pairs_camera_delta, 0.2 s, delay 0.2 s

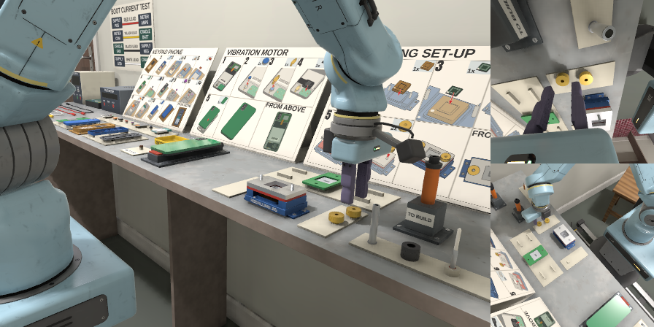R 155 45 554, -1 96 26, -73 17 -67, 29. Camera 237, 2 -96 -27

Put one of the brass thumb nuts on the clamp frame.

position x=+0 y=+4 z=+1 rotation rx=+0.4 ry=+0.0 rz=+0.1
